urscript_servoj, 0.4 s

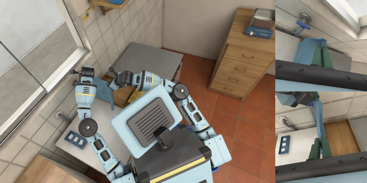R joints 149 -4 -84 57 -90 62 23, 635 159 1174, 57 51 -65, 69 -72 4, 7. L joints 151 20 -99 42 82 -75 -104, 775 286 1177, 67 17 -72, 64 -63 45, 5. Torso joints 325. Base. Camera -86 140 2023, 56 -13 -82, -35 -93 -10
servoj([2.6008, -0.0675, -1.4636, 1.0010, -1.5724, 1.0767, 0.4081]) # right
rq_move(238) # right
servoj([2.6441, 0.3447, -1.7306, 0.7294, 1.4352, -1.3044, -1.8143]) # left
rq_move(244) # left
set_torso([0.325])
set_base([0.000, 0.000, 0.0000])

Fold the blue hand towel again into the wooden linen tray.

servoj([2.6110, -0.0584, -1.4498, 0.9733, -1.5821, 1.0466, 0.3565]) # right
rq_move(241) # right
servoj([2.6472, 0.3052, -1.7133, 0.6559, 1.4178, -1.2592, -1.8031]) # left
rq_move(255) # left
set_base([0.000, 0.000, -0.0002])
